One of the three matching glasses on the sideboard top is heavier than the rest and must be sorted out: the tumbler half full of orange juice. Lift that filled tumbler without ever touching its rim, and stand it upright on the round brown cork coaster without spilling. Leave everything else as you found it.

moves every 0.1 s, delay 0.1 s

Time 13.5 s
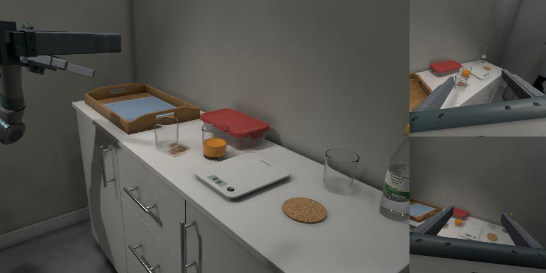C522 R459518382564509576577496436128e428578279 L408556509594515470477464410128e315620555

R498499500 L499499500
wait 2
Re504501502
L498499500
Re506502504
R499499500
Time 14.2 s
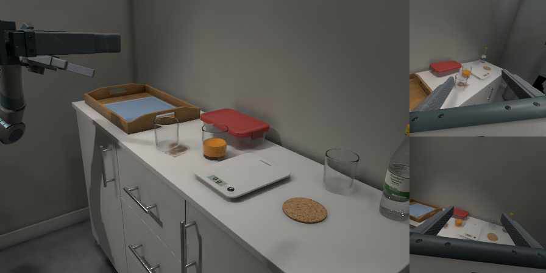C522 R459518382564509576577496436128e429578280 L408556509594515470477464410128e315620555

Re507502505
hold
Re508502506
hold
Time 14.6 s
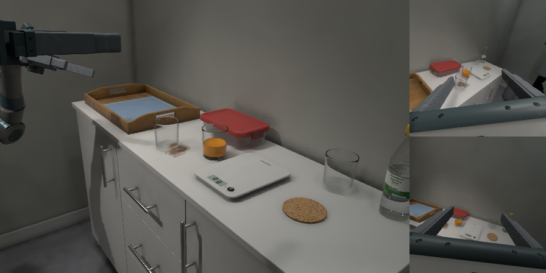C522 R459518382564509576577496436128e431579281 L408556509594515470477464410128e315620555

Re509503507
hold
Re511504509
Re513505511
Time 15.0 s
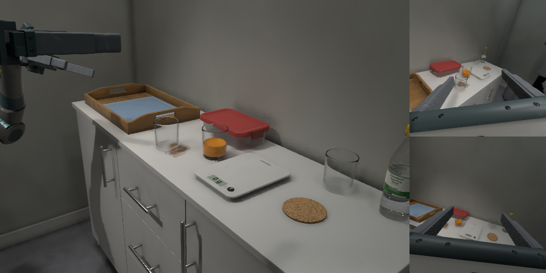C522 R459518382564509576577496436128e433580283 L408556509594515470477464410128e315620555

Re514504513
Re514504513
Re515505514
R499500502500500500474e516505516
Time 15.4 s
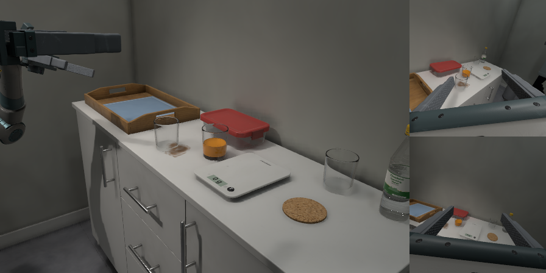C522 R459518382564509576577496436128e437581287 L408556509594515470477464410128e315620555

R500502507499499500500e511501512
R503507515498498501500e505498506
R508513527496497502500e499493498
R513519538494496502500e506493505
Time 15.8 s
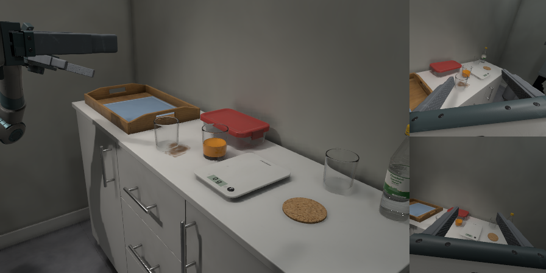C522 R460519384563510577577495437102e440582291 L408556509594515470477464410128e315620555

R517524546492494503500e522497525
R519527552490492504500e535502541
R523530558488491505500e542505553
R525531561487490505500
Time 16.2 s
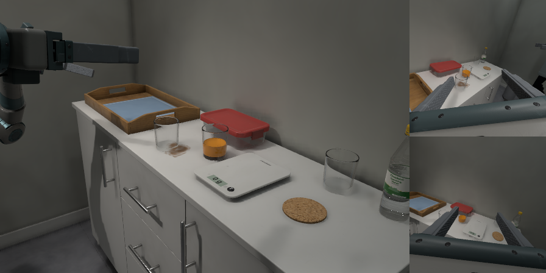C522 R465526398558518579581493442102e445581296 L408556509594515470477464410128e315620555

R527532562486489506500
R528532561485488506500
R529533560484488507500
R530534560484488507500e525499556
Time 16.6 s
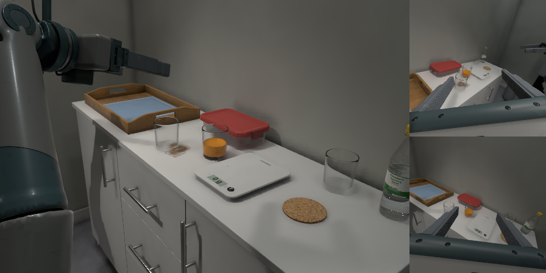C522 R474537417547534581588491453102e457582315 L408556509594515470477464410128e315620555

R531534559483488507500e522496556
R532535557483488507500
R533535556483488507500
R533535556484488507500
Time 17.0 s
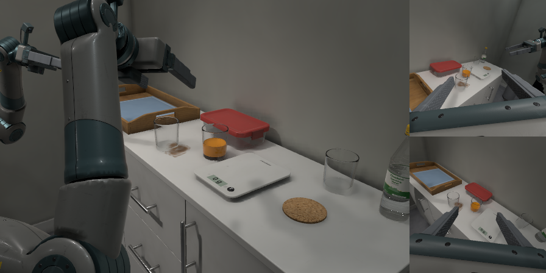C522 R484548437532552579594490468102e464581334 L408556509594515470477464410128e315620555

R533535555484488507500
R533536554485489506500
R532537553486490506500
R532539553486490505500
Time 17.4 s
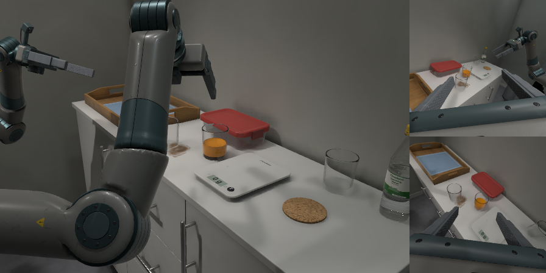C522 R494560455516568571598494483102e468578354 L408556510594515470477464410128e315620555

R530541552487491505500
R528543551488492504500
R523541545491494503500
R518539539494496502500
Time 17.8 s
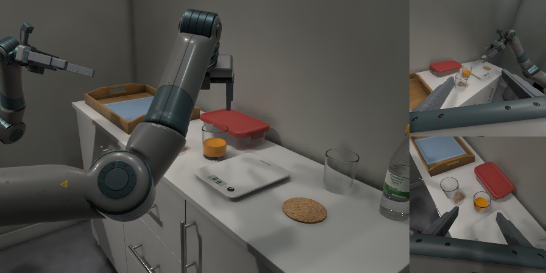C522 R504573472504579561600498495102e468574375 L408556510594515470477464410128e315620555

R512531528 L499499499
R507523519
R503513509
R501506504
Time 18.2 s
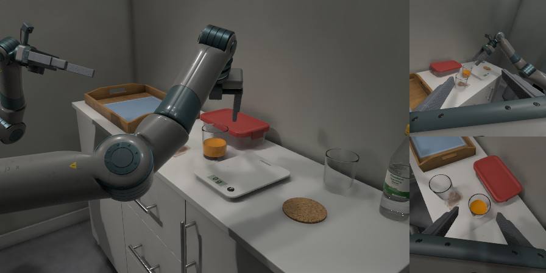C522 R508584483500583556600500499102e466573387 L408556510594515470477464410128e315620555

hold
hold
hold
hold
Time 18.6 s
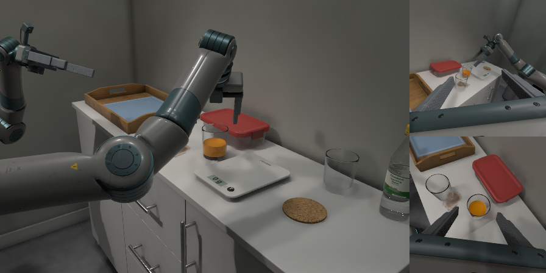C522 R509586485501582557600500499102e466574387 L408556510594515470477464410128e315620555

hold
hold
R498498498
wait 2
R499498499
hold
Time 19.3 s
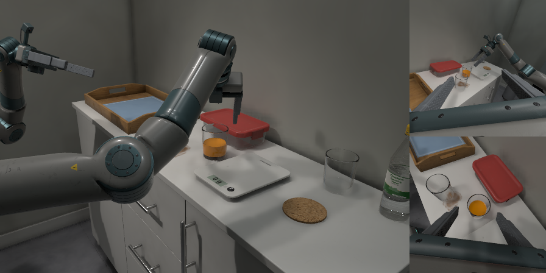C522 R508585484501582557600500499102e466574387 L408556510594515470477464410128e315620555

hold
R499504499
R499510499
R500522500500501500500
R500533502500502500500
R501543508500503500500
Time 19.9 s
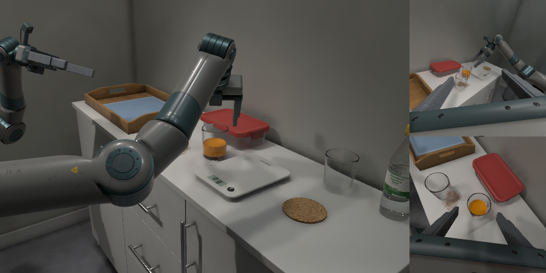C522 R508588484501582557600500499102e466576386 L408556510594515470477464410128e315620555

R501549514500503500500
R501547519e496528512
R501542521e494525515
R500533519
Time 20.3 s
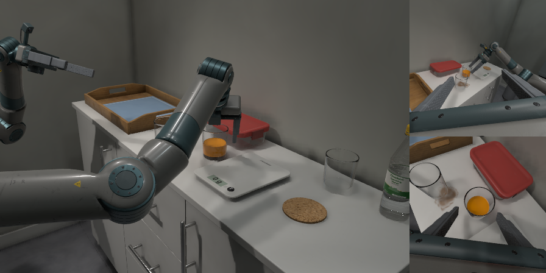C522 R509603488503583556600500496102e466585386 L408556510594515470477464410128e315620555

R500526516
R500518511
R500512508
R500506505
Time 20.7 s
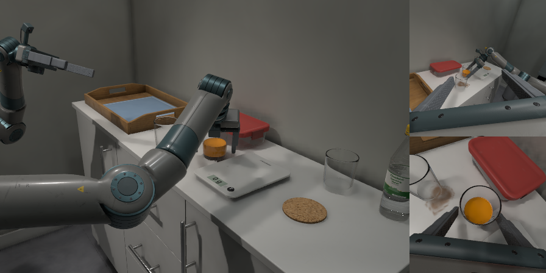C522 R509613494502583556600500496102e464590390 L408556510594515470477464410128e315620555

hold
hold
R499499499500500500460
R499499499500500500460
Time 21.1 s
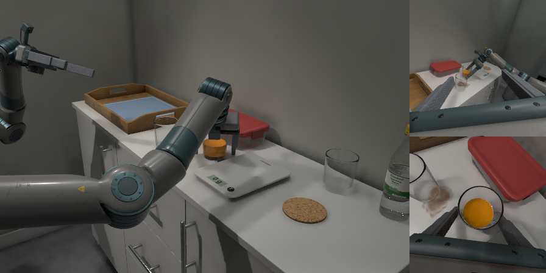C522 R509615495503583556600500496102e464591391 L408556510594515470477464410128e315620555

R499499499500500500460
R499499499500500500490
R499498499500500500490
R499495499500500500490
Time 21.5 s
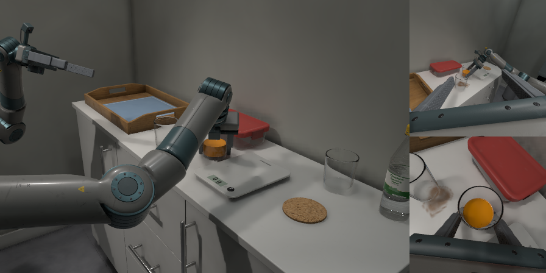C522 R509615495503583556600500496073e464591391 L408556510594515470477464410128e315620555

R499490499
R499479499
R499468499
R499460499
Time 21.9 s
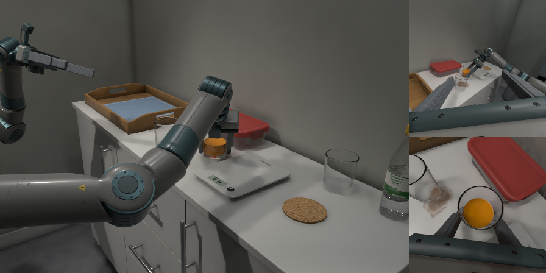C522 R509613495502583556600500496073e464590392 L408556510594515470477464410128e315620555

R499457499
R498463499
R498472499
R499483499
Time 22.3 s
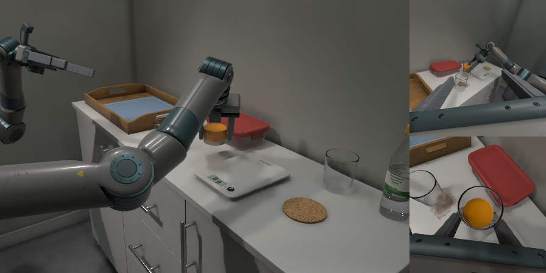C522 R509601495502583556600500496073e464582394 L408556510594515470477464410128e315620555

hold
hold
hold
hold
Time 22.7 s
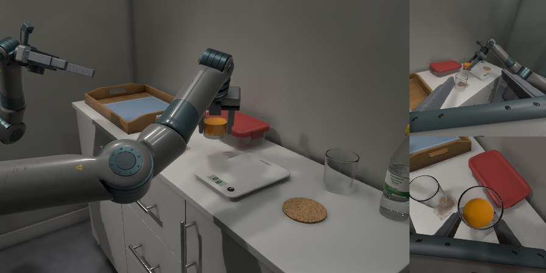C522 R509597495502583556600500496073e464579395 L408556510594515470477464410128e315620555

R501497496501501500500
R504497491501502500500
R510497482501503500500
R516496473501505500500
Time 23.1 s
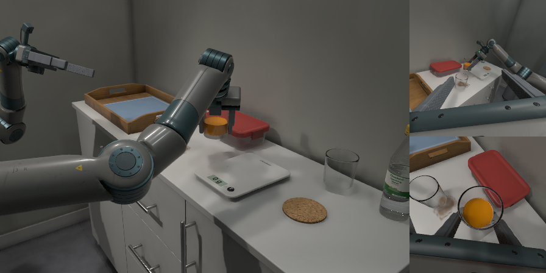C522 R510597495503583556600500495073e464579394 L408556510594515470477464410128e315620555

R524496462500508500500
R531496452500512500500
R536496444500515500500
R540496438500518500500e505505463
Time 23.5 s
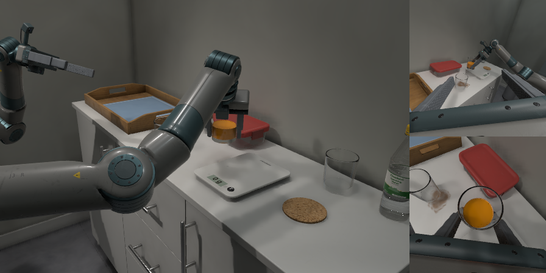C522 R517597484507582556599500487073e466580386 L408556510594515470477464410128e315620555

R542496435500519500500
R543497434500520500500
R543498434500521500500
R543498434500522499500
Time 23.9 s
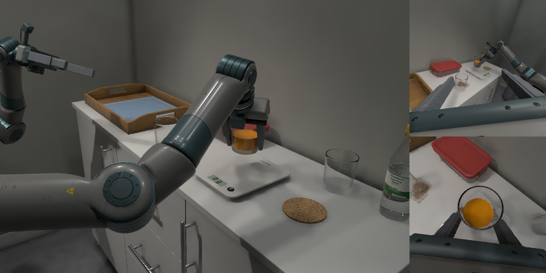C522 R531596465518583553594500467073e468581373 L408556510594515470477464410128e315620555

R542500434500522499500
R542502434500521499500
R540505436500519500500
R538509439500517500500
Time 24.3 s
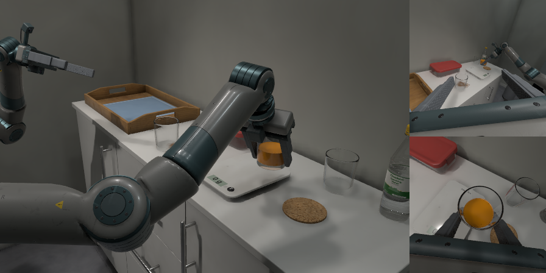C522 R546597444531582547584500445073e469581362 L408556509594515470477464410128e315620555

R533515447500515500500
R527521456500512499500
R518525470500508499500
R510527480500505499500
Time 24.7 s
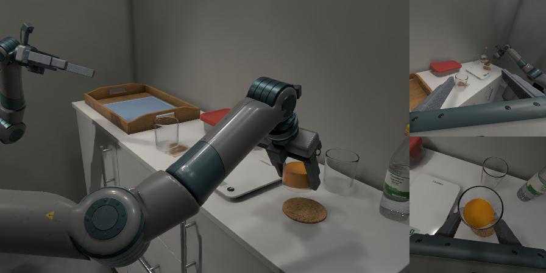C522 R558602427538583542573500432073e468582355 L408556509594515470477464410128e315620555

R505524490
R501519495
R499513498
R498509499
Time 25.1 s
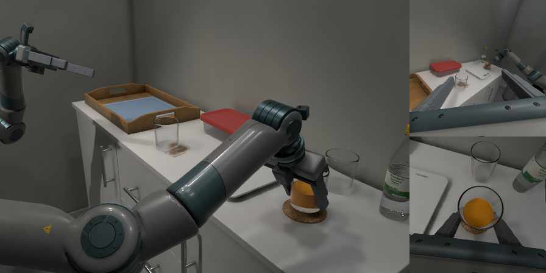C522 R561611422540582540570500429073e468586351 L408556509594515470477464410128e315620555

hold
R499501500
hold
hold
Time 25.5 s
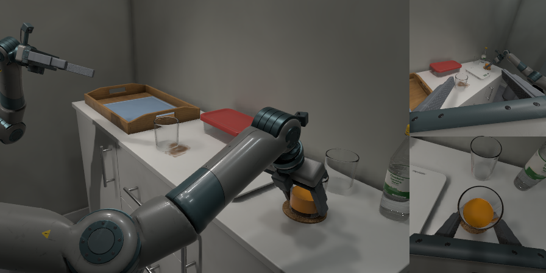C522 R561613422541582540570500429073e467588350 L408556509594515470477464410128e315620555

R499501500500500500540
R499501500500500500540
R499501500500500500540
R499499500500500500522
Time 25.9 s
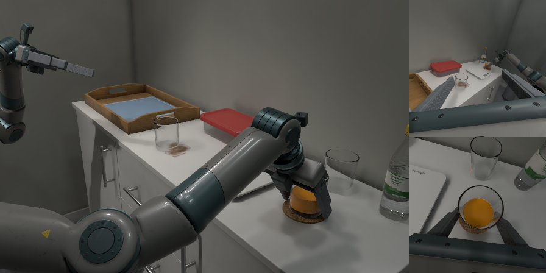C522 R561614422541582540570500429106e467588350 L408556509594515470477464410128e315620555

hold
hold
R498498500
R497495498
R494490496
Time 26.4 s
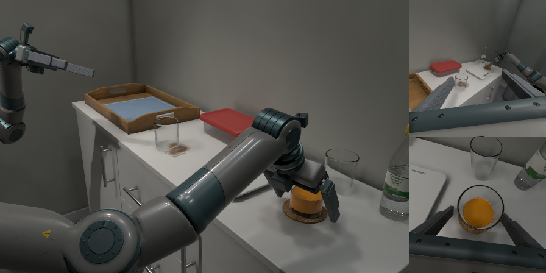C522 R561614422541582540570500429128e467588350 L408556509594515470477464410128e315620555

R490480491
R485471487
R478460481
R471453474
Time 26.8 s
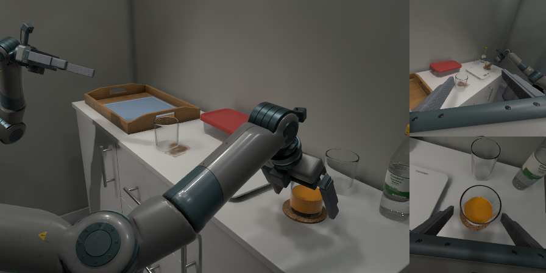C522 R559609420541582540570500429128e467587347 L408556509594515470477464410128e315620555

R465450469e495488472
R462451465
R461458464
R462466466
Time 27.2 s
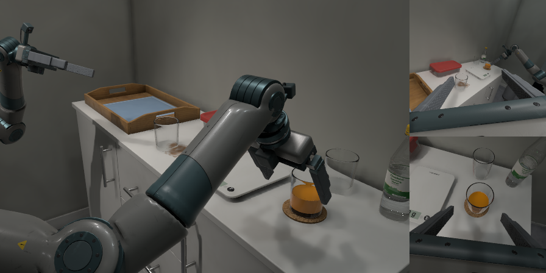C522 R549594410541582540570499429128e465583337 L408556509594515470477464410128e315620555

R469477472
R477486480
R486493489
hold
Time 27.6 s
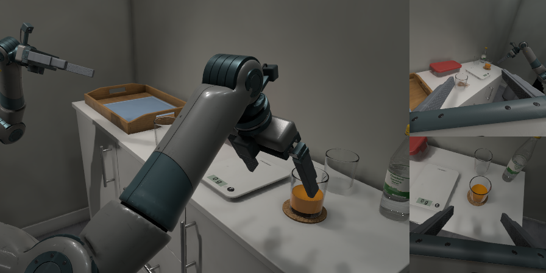C522 R539586401541582540570499429128e462581327 L408556509594515470477464410128e315620555

hold
hold
hold
hold
hold
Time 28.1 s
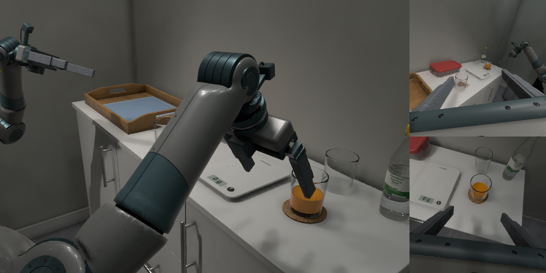C522 R538585399541582540570500429128e462581326 L408556509594515470477464410128e315620555

hold
R498498501
hold
hold
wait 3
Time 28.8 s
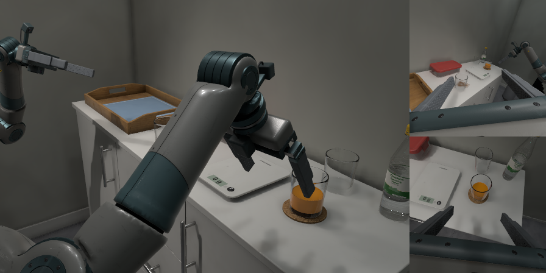C522 R538585399541582540570500429128e462581326 L408556509594515470477464410128e315620555

hold
hold
hold
hold
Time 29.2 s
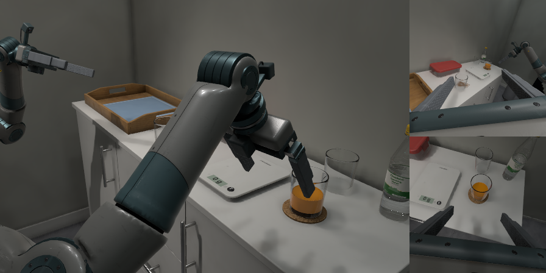C522 R538585399541582540570500429128e462581326 L408556509594515470477464410128e315620555

done
